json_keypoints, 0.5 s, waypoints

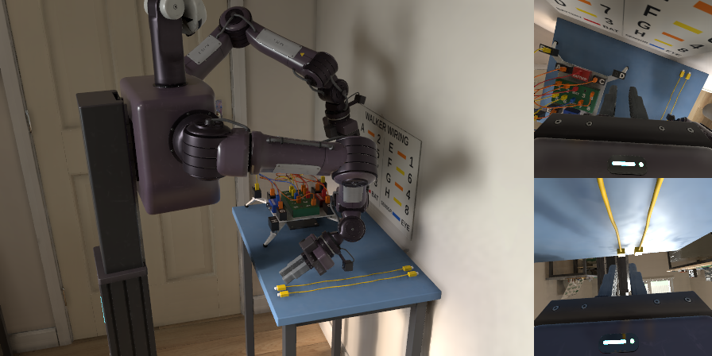R 288 -126 40, -83 12 -55, -14 -99 0, 19. L 566 65 266, 27 3 -96, 10 -99 0, 19. Base. Camera -170 -1166 789, 34 86 -38, 93 -37 -2
{"right": {"points": [387.7, -140.1, 105.3, 290.9, -106.7, 39.7, 285.4, -145.2, 39.9]}, "left": {"points": [534.3, 62.2, 381.3, 568.4, 45.9, 265.8, 564.5, 84.6, 265.7]}, "base": [0.0, 0.0, 0.000]}

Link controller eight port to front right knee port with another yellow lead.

{"right": {"points": [386.8, -140.1, 80.4, 290.2, -106.0, 15.0, 284.3, -144.4, 15.1]}, "left": {"points": [534.4, 62.1, 381.2, 568.5, 45.9, 265.6, 564.6, 84.6, 265.6]}, "base": [-0.1, 0.1, 0.000]}
